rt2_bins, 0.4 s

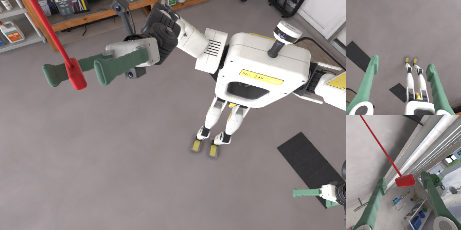R 691 -479 2005, 84 -21 50, 3 -90 -43, 91. L 597 291 1384, 0 0 -100, 0 -100 0, 124. Camera 833 -311 2251, -44 -6 -90, -28 96 7

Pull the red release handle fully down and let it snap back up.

0 138 126 134 127 128 128 150 128 128 128 128 128 128 0
